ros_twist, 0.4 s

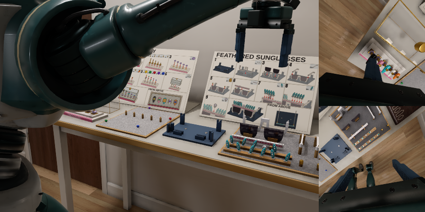R 489 -258 297, 0 0 -100, 0 -100 0, 110. L 282 517 106, 1 0 -100, 74 -67 1, 0. Base. Camera -120 -647 376, 58 76 -28, 79 -61 1

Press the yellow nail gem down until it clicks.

right_twist: {linear: {x: 0.000, y: 0.000, z: 0.000}, angular: {x: 0.00, y: 0.00, z: 0.00}}
right_gripper: {position: 0.110}
left_twist: {linear: {x: 0.000, y: 0.000, z: -0.020}, angular: {x: 0.00, y: 0.00, z: 0.00}}
left_gripper: {position: 0.000}
cmd_vel: {linear: {x: 0.000, y: 0.000}, angular: {z: 0.000}}
